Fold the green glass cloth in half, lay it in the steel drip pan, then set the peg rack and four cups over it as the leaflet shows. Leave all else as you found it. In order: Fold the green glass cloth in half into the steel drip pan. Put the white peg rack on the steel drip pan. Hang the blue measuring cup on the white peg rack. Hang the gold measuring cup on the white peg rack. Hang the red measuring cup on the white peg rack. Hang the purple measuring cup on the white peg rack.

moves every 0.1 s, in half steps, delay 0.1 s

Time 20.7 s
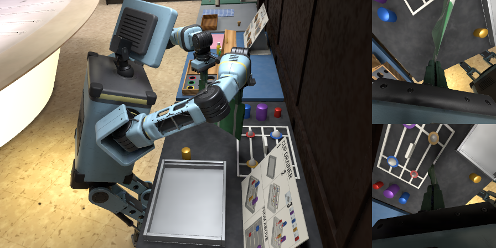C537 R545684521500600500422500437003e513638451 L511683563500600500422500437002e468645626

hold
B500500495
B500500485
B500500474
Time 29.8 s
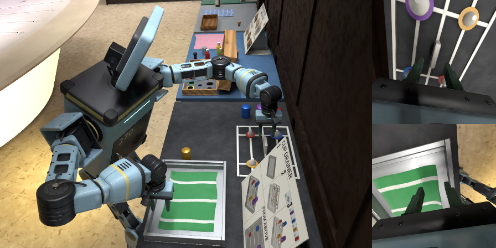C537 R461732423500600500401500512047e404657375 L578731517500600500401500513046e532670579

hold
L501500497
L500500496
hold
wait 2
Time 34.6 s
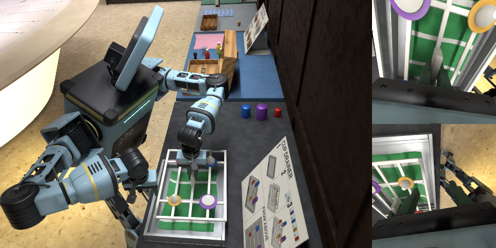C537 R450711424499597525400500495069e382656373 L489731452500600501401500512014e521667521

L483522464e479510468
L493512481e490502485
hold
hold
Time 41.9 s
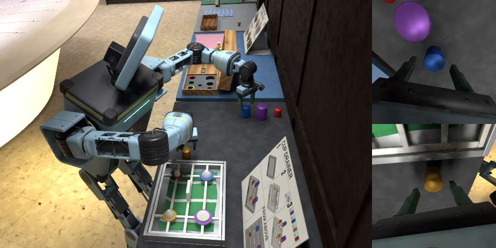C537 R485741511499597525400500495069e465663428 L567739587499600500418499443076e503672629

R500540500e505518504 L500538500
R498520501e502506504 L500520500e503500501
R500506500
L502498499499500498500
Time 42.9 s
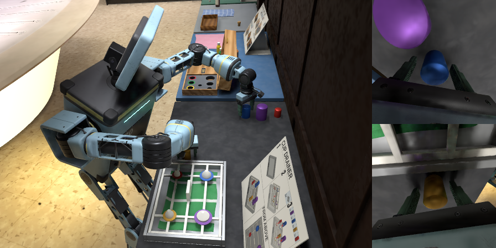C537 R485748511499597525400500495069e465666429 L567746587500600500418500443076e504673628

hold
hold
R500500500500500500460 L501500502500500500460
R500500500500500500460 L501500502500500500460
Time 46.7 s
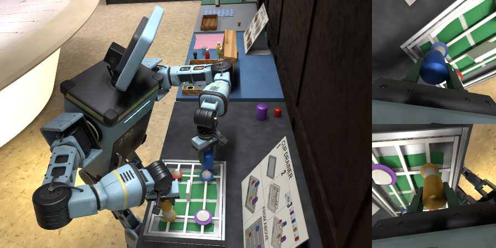C537 R467727425499597525400500495042e401659374 L506724472500600500418500443048e531663545

hold
hold
R506520499 L501520502
R510538497 L500540500
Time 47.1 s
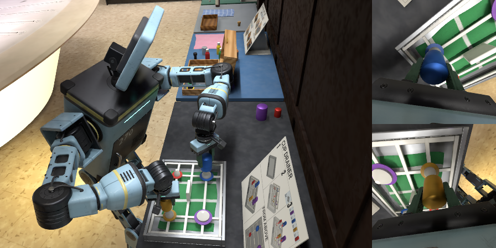C537 R467727425499597525400500495042e402660374 L505725471501600500418500443048e531664545

R508544498 L502546499
R504538498 L502538499
R498530501 L500530500
R498520501 L500520500
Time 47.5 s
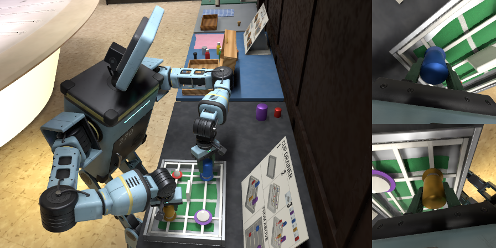C537 R469736424499597525400500495042e404664374 L505734471500600500418500443048e531669544

R500510500
L500502500
hold
hold
R500500500500500500520 L500502500500500500520
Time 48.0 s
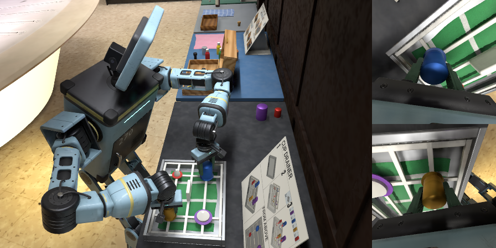C537 R468738425499597525400500495042e404664374 L505736471501600500418500443048e531669544

R500496500 L500498500
R500474500e499480503 L500476500
R500448500 L503448505498502501500
R500424500 L519434524501510502500
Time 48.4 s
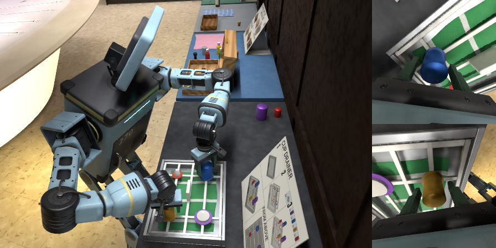C537 R469734424499597525400500495062e403661374 L506732471501600500418500443068e531666545

R500416500 L540434547504520503500e508462554
R502428499 L561442565504530503500
R501450502 L576456580505540502500
R501474502 L585466584508544503500
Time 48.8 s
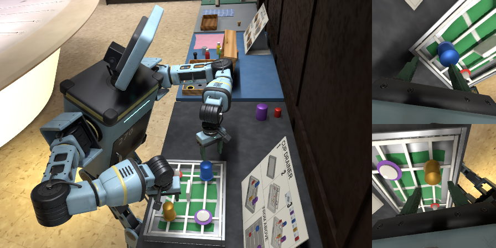C537 R468718424499597525400500495062e401656375 L516719483499600502409500459068e532661560

L586468584508546503500
L588472583507548501500e495490573
L591474583506550499500e492488563
L594480584508552498500e491496557
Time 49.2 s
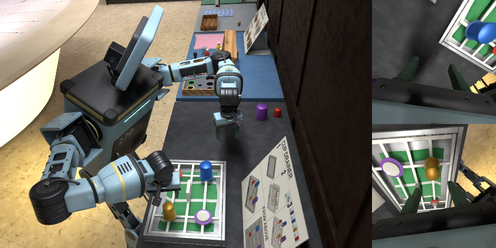C537 R468716424499597525400500495062e401656375 L536712501499600507400500494068e532659577

L594488584508550498500e490498550
L592498585508550498500
L592502585507550496500
L591510588509548495500
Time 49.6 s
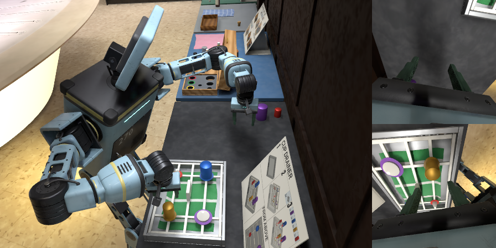C537 R469716425499597525400500495062e401655375 L556710520503599511405500532068e529660588

L589514589507546496500
L586520588506542495500e485506541
L585526589506540495500
L583530590504540495500
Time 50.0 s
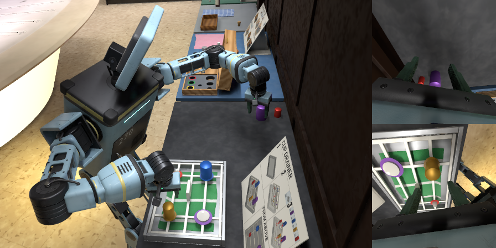C537 R469716425499597525400500495062e401655375 L576714539510599514421500561068e526663597

L579534592503538494500
L578536593503536494500
L575538592503534494500e491512521
L572542591503532494500
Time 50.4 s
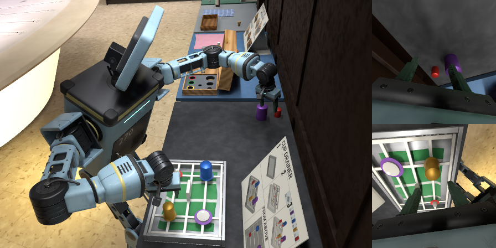C537 R468716425499597525400500495062e401655375 L593721560517598513441500581068e524666603

L570542590502530495500
L563542582502526495500
L555538571502522495500
L538532550503518496500
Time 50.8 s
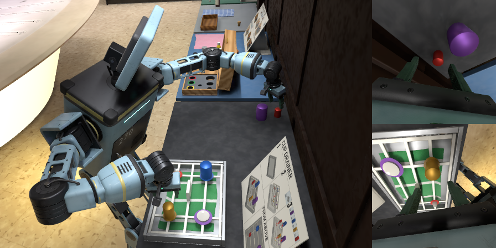C537 R469716425499597525400500495062e401655375 L607730579522597510459500591068e524671603

L522526529501510497500
L510516511
L505506502499502498500
hold
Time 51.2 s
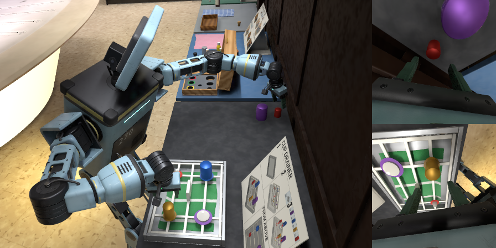C537 R469716425499597525400500495062e401655375 L611735585523597509465500594068e525673602

hold
hold
hold
L501516493502500499493
L501532488
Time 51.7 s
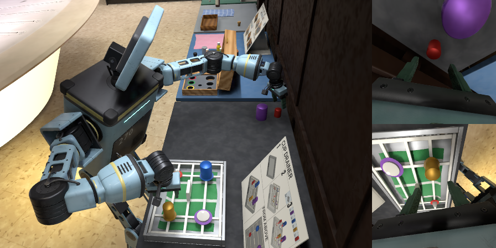C537 R468716425499597525400500495062e401655375 L612735585524597509466500594068e525673601

L502548490
L503554496e504514487
L500548500
L500534500
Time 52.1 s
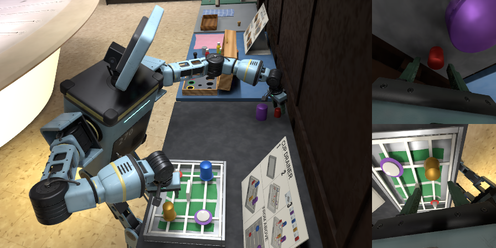C537 R469716425499597525400500495062e401655375 L612746583524597509466500594061e526677599

L500520500
hold
hold
hold
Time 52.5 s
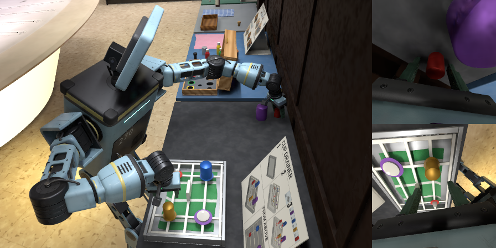C537 R469716425499597525400500495062e401655375 L612749583524597509466500594061e526678598

L500500500500500500460
L500500500500500500460
L500500500500500500460
L500500500500500500463
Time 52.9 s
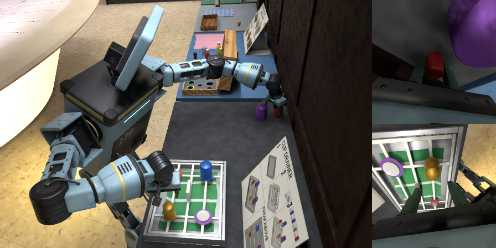C537 R468716425499597525400500495062e401655375 L612749583524597509466500594035e526678598

hold
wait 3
L495478491
L488454477
L472436451
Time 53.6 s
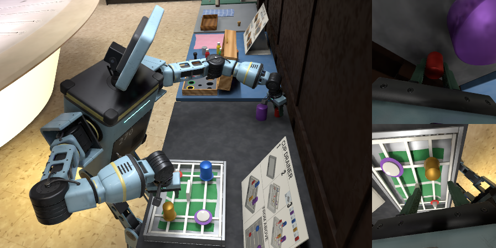C537 R469716425499597525400500495062e401655375 L611744581524597509466500594035e525676600

L455432427
L445432416
L439436412e494470510
L432442413e497470504
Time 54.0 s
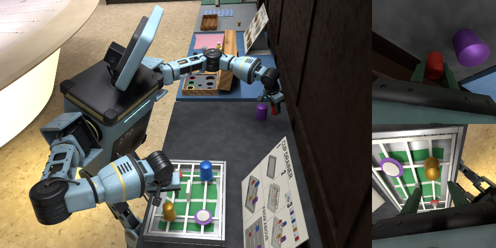C537 R468716425499597525400500495062e401655375 L599730563525596509466500594035e523669604

L426446414
L420452415
L415458416
L410468418
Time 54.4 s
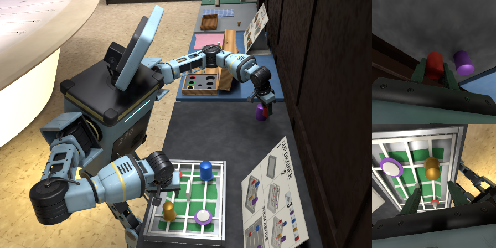C537 R468716425499597525400500495062e401655375 L582719545525596509466500594035e523665603

L405474421e509484479
Re500496500 L401482423e510484477
L398488425e513484468
L395494428
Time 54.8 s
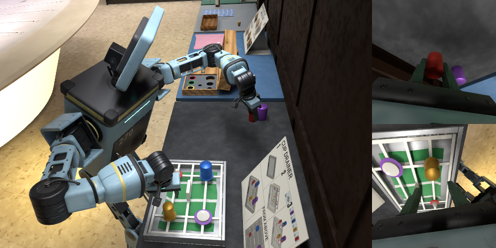C537 R469716425499597525400500495062e401655375 L561714529525596509466500594035e526662598

L393502429
L394508431
L393510434e520492438
L392514435e518488427
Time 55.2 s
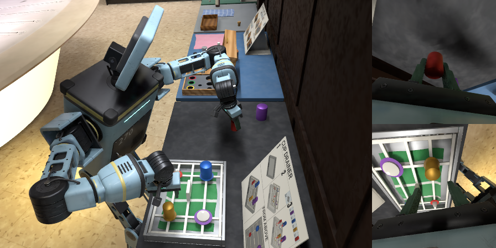C537 R469716425499597525400500495062e401655375 L537715514525596509466500594035e530660586

L393516434
L394518436
L394520436
L396520435
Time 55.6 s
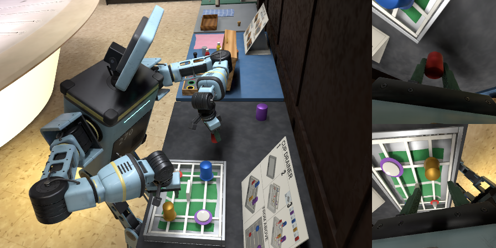C537 R469716425499597525400500495062e401655375 L514719500525596509466500594035e533660565

L395522433e491500383
L397522432
L400522433
L409522437
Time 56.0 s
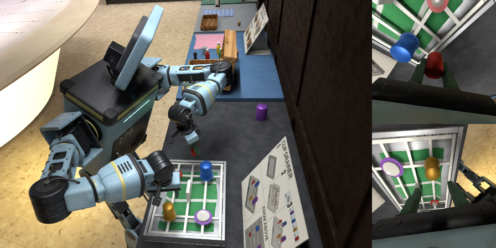C537 R468716425499597525400500495062e401654375 L491724485525596510466499594035e528662538

L423518443
L445516459
L466514473
L485508488
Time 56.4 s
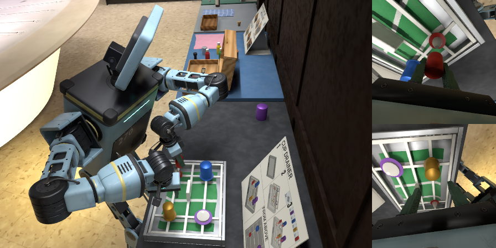C537 R468716424499597525400500495062e401654375 L478728476525596509466499594035e521665522

R500500500
L500500500
hold
L498502501
L493520499
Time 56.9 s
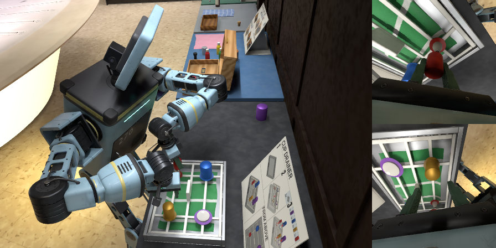C537 R468716424499597525400500495062e401654375 L477728475524597509466500594035e521665522

L487538498498500501500
L492542497
L497540499e496516493
L500530500
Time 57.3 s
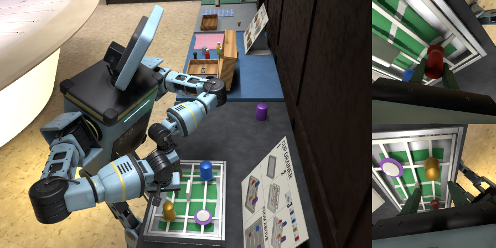C537 R468716424499597525400500495062e401655375 L475737475524597509466500594035e520670520

L500520500
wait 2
L500502500
hold
L500502500500500500540
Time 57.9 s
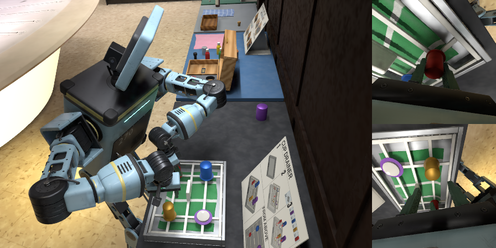C537 R468716424499597525400500495062e401655375 L475739475524597508466500594035e520671520

L500502500500500500540
L500498500501500502540
L500474500501500502535
L505450504
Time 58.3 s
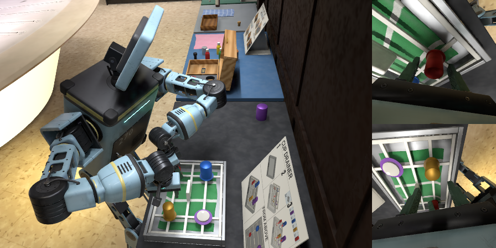C537 R468716424499597525400500495062e401655375 L475737475523597509466500594077e520670520

L525442523497494504500
L550444544497488508500
L573454561495482512500
L582464570492478515500
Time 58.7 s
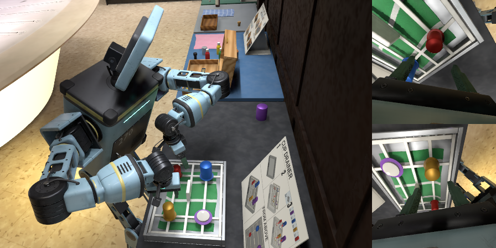C537 R468716424499597525400500495062e401655375 L485725483517598508458500591084e528664536

L583468576490474516500
L582470579490472516500e520496654
L582474579489472517500e504500658
L580478580487470518500e487510653
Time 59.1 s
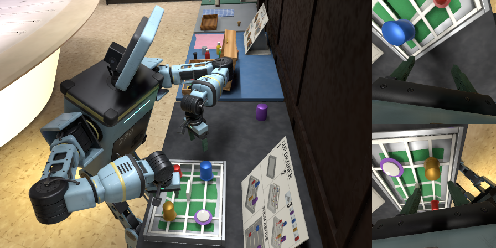C537 R468716424499597525400500495062e401655375 L504719500503600502440501580084e533664571

L580484585487470518500e472512650
L582490584486470516500
L582494584483470515500
L582500584484470513500
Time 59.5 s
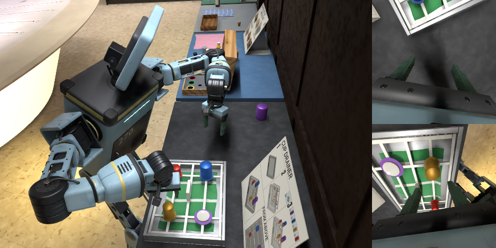C537 R468716424499597525400500495062e401655375 L522716519491599489423500564084e524668602

L584504583483472511500
L584506583485474510500
L584508583486476507500
L585510580486476507500
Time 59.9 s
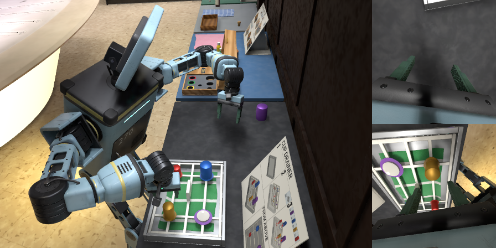C537 R468716425499597525400500495062e401655375 L540717537486596475412500548084e513671619

L585514582486478507500
L587514581487480505500
L588514578488482504500
L588514578488482504500
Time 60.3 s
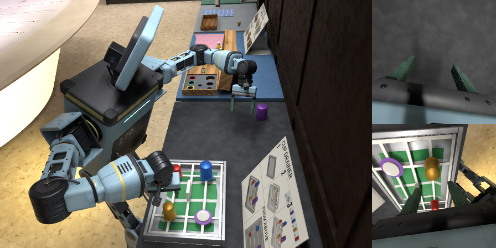C537 R468716425499597525400500495062e401655375 L560720555487592463406500533084e508672625

L588516578488482504500e506498495
L588516578489484501500
L582512570491486500500
L569512559492488502500
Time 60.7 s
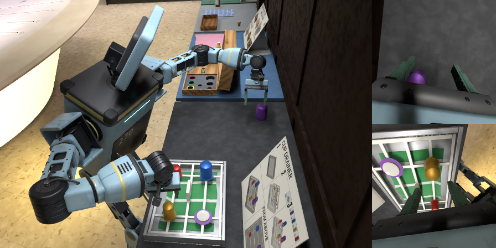C537 R468716425499597525400500495062e401655375 L579723572490588454402500521084e511673622

L551512541496492500500
L533514524497496499500
L515508508
L504502503
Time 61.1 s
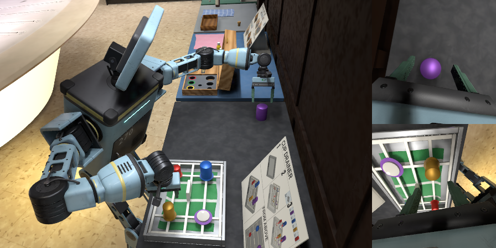C537 R468716424499597525400500495062e401655375 L587726578491586450402500518084e515674617

L500500500
hold
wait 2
L502518495
L504538491
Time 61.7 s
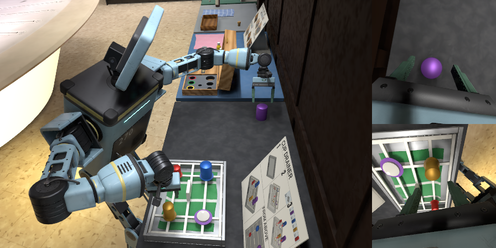C537 R468716424499597525400500495062e401655375 L587727578491587451402500518084e515674616

L503554494
L501560497
L500554500
L500538500
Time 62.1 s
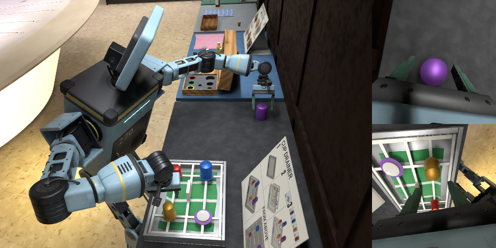C537 R468716425499597525400500495062e401655375 L587739577491587451402500518084e516679614

L500520500
hold
hold
hold
L500500500502500499460
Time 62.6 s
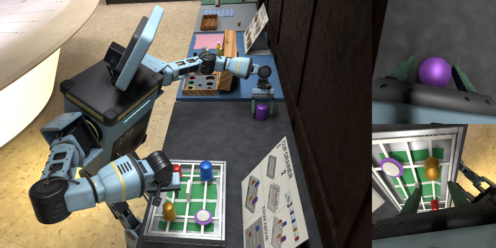C537 R468716424499597525400500495062e401655375 L587742577491587451402500518084e516680614

L500500500500500500460
L500500500500500500460
L500500500501500502460
L500500500500500500490
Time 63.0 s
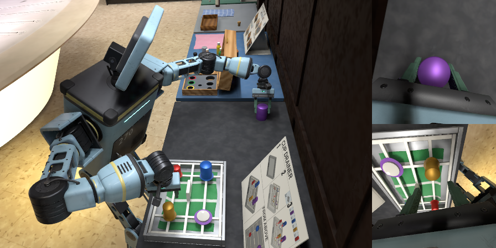C537 R468716424499597525400500495062e401655375 L587742577491587451402500518057e517679614

L500500500500500500490
L500500500500500500490
hold
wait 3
R478494500 L494486488
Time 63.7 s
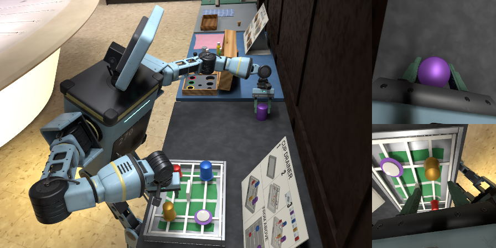C537 R468716424499597525400500495062e401655375 L587742577491587451402500518057e516679614

R454488499 L485470467e488480515
R436482498 L468464433e486478521
R427480498 L451468406e485484519
R438484498 L444472392
